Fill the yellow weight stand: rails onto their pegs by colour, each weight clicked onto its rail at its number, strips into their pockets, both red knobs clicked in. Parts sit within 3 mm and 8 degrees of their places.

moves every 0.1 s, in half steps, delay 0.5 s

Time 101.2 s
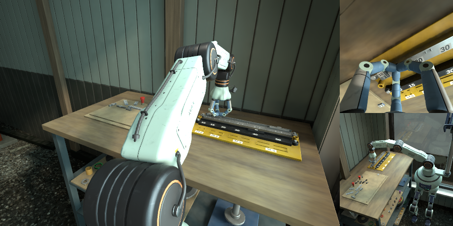C523 R559590463501600501501501400000t500493631i506503631m494503631e520517385

hold
R500520500
R496500501
R476476505498496501500
R450456510500490500500i491495494m509495494
R421460514500486500500t500501497i496498496m503498496
R398482521500480500500t500490500i507505499m492505499
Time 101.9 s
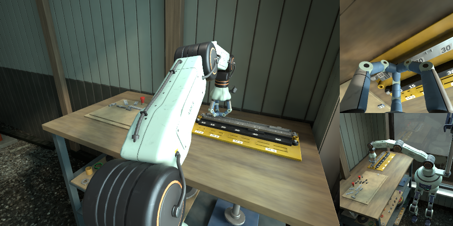C523 R559590463501600502501502400000t500493630i506503630m494503630e520517385

R389496525500478500500t500484501i515509501m485509501
R388498523498478501500t500485502m485509502
R388498520498478501500t500491501
R387500522500478500500i505503500
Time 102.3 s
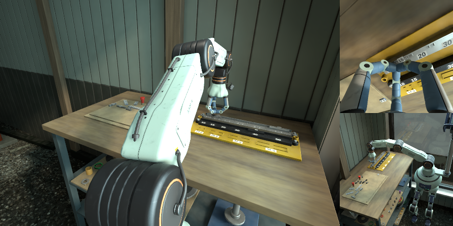C523 R554585464501600501504501400000t500493632i506503632m495503632e517514385

R387502522500478500500t500499499
R389500522500478503500
R389500522500478503500
R389502522500478500500
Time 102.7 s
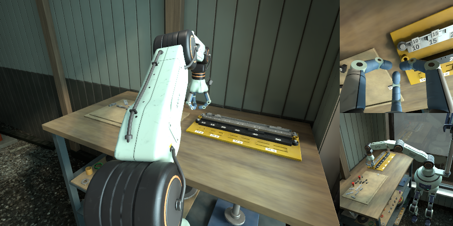C523 R530583468501600500520500402023t500479633i517509632m483509632e504509386

R398506521500480500500
R413514517501484502500
R442522513501490502500
R470526507501494502500
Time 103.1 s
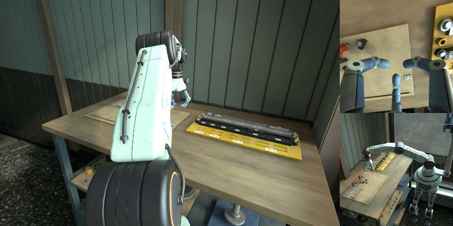C523 R505582472500600500536500407033t500475633i521512633m478512633e492510387

R487518502
R496506501
R500500500
hold
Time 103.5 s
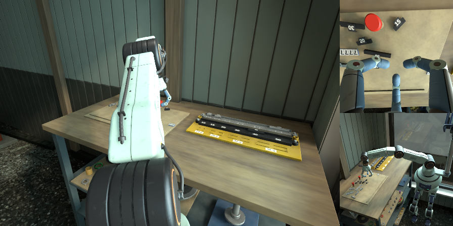C523 R483584477501600500550500413033t500475632i521512633m478512633e483515390

B501500500
B508500500
B520500500
B534500500
